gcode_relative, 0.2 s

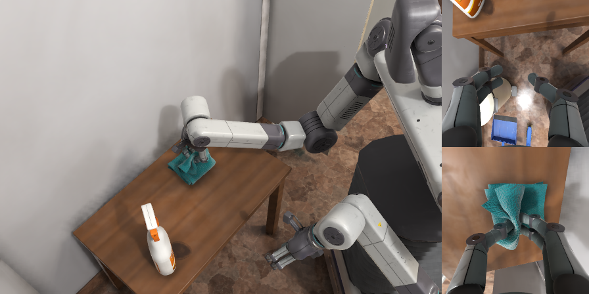R 704 -270 514, 10 -10 -99, 65 -75 14, 5, tips 0 -11 145, 12 12 146, -12 12 146. L 494 104 570, 46 -18 -87, -72 -65 -25, 42, tips 0 30 145, 12 -29 147, -12 -29 147. Camera 646 531 1567, -2 -62 -78, -100 8 -3

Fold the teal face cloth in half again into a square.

T1 G91 G1 X5.4 Y-6.1 Z-10.5 A1.4 B1.3 C0.0 S0.0
T2 G91 G1 X0.0 Y0.0 Z0.0 A0.0 B0.0 C0.0 S41.7
